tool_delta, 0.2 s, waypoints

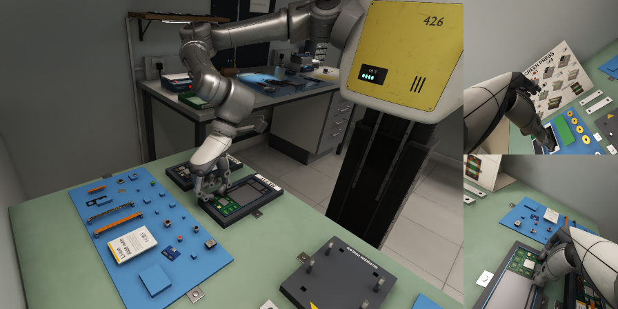R -9 398 490, 21 98 -4, -78 15 -60, 4, tips 17 36 123, 19 66 124, 7 47 80, -11 43 71. L 253 117 105, 0 100 0, 75 0 66, 104, tips 9 10 133, 25 -112 135, 7 -113 135, -11 -113 131. Base. Camera 1229, 4 50 87, 100 -7 0

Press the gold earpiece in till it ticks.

R499500503503499499499t500500500i500500500m499500499r500500500 L500500500 B500500500
